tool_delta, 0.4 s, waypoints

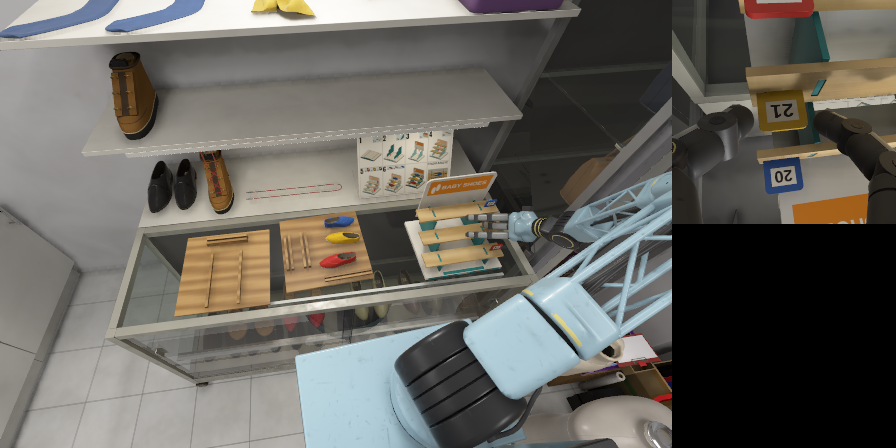R 584 908 679, -26 73 63, -97 -16 -20, 48, tips 0 -37 176, 30 122 159, 0 35 178, -30 123 158. Base. Head -12 53. Camera 1960, 0 80 60, 100 0 0

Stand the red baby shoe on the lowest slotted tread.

R496502491500500500501t500499500i500502498m500500500r500502498 B500500500 E501500
